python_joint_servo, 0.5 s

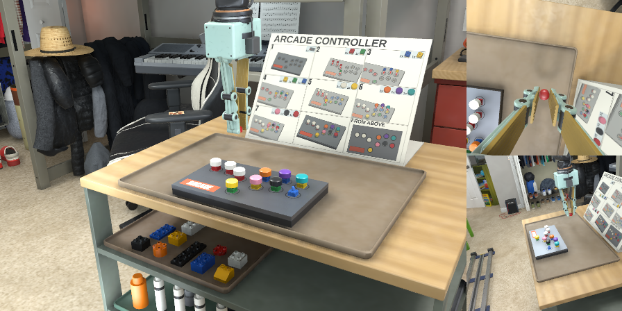R joints -19 60 73 0 46 -70, 942 317 83, 1 0 -100, 100 -1 1, 23. Torso joints 150. Camera 35 -286 418, 77 53 -36, 55 -83 -4
arm.servo_j([-0.335, 1.055, 1.268, -0.005, 0.807, -1.226])
arm.gripper.move(0.023)
torso.move(0.150)

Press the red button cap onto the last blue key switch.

arm.servo_j([-0.257, 0.930, 1.569, -0.001, 0.646, -1.306])
arm.gripper.move(0.000)
